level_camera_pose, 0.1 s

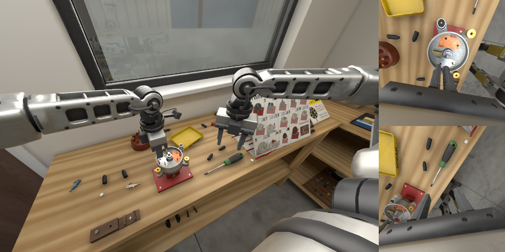R 137 316 308, 0 100 0, 94 0 -35, 56. L -108 357 300, 0 100 0, 41 0 -91, 8. Base. Head -27 38. Camera 504, 0 62 79, 100 0 0
R534579327500600500594500465056 L473589325500600500541500409008 B500500500 E500500

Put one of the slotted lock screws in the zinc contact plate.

L474592326500600500541500409000
